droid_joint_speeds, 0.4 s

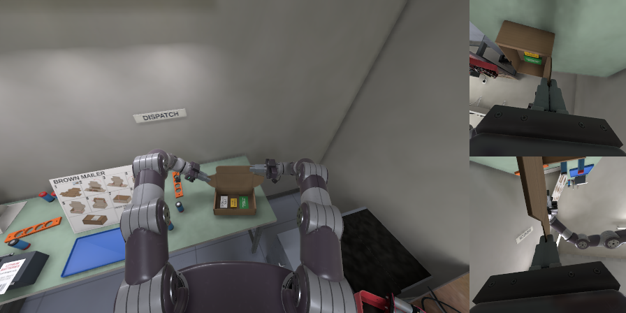R joints 13 75 5 59 -100 -99 37, 569 -85 241, 0 100 0, -100 0 -6, 2. L joints 15 66 4 66 -128 -70 47, 566 152 157, 1 -77 -64, 100 4 -3, 6. Torso joints 787. Base. Camera 27 1 847, 72 0 -69, 1 -100 0

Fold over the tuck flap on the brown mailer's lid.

[0.02, -0.19, 0.24, 0.14, -0.04, 0.03, -1.47, 1.00, 0.00, 0.00, 0.00, 0.00, 0.00, 0.00, 0.00, 1.00, 0.000, 0.000, 0.000, 0.000]
